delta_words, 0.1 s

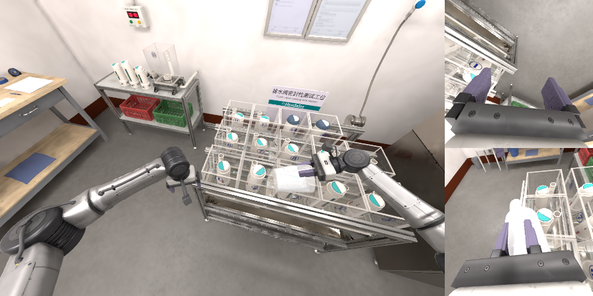R 318 525 302, -89 45 5, 5 0 100, 22. L -148 563 255, 0 100 0, -98 0 -19, 94. Base. Head -11 52. Camera 1635, 0 78 62, 100 0 0

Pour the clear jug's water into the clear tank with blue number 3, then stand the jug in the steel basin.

R right 6 tipaway 1 tipleft 2 close 22 L right 0 B500500500
